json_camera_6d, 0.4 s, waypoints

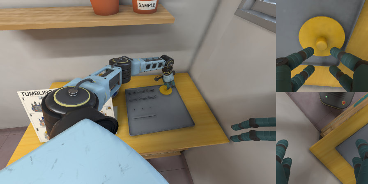R 329 139 280, 0 64 77, -85 -41 35, 112, tips 19 -66 131, 19 66 131, -19 66 131, -19 -66 131. L 227 -51 805, 29 56 77, -24 -74 63, 27, tips 19 21 131, 19 -21 131, -19 -21 131, -19 21 131. Base. Head 49 50. Camera 1466, 0 -64 -77
{"right": {"position": [0.329, 0.139, 0.280], "rotation": [-0.535, 0.647, -0.543, -0.845, -0.408, 0.346], "gripper": 0.112, "thumb": [0.019, -0.066, 0.131], "index": [0.019, 0.066, 0.131], "middle": [-0.019, 0.066, 0.131], "ring": [-0.019, -0.066, 0.131]}, "left": {"position": [0.227, -0.051, 0.805], "rotation": [-0.927, 0.367, 0.080, -0.240, -0.741, 0.627], "gripper": 0.027, "thumb": [0.019, 0.021, 0.131], "index": [0.019, -0.021, 0.131], "middle": [-0.019, -0.021, 0.131], "ring": [-0.019, 0.021, 0.131]}, "base": [0.000, 0.000, 0.000], "head": [0.863, 0.871]}

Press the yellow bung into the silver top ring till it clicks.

{"right": {"position": [0.329, 0.139, 0.280], "rotation": [-0.535, 0.647, -0.543, -0.845, -0.408, 0.345], "gripper": 0.112, "thumb": [0.019, -0.066, 0.131], "index": [0.019, 0.066, 0.131], "middle": [-0.019, 0.066, 0.131], "ring": [-0.019, -0.066, 0.131]}, "left": {"position": [0.228, -0.037, 0.821], "rotation": [-0.926, 0.368, 0.081, -0.240, -0.742, 0.626], "gripper": 0.027, "thumb": [0.019, 0.021, 0.131], "index": [0.019, -0.021, 0.131], "middle": [-0.019, -0.021, 0.131], "ring": [-0.019, 0.021, 0.131]}, "base": [0.000, 0.000, 0.000], "head": [0.860, 0.870]}
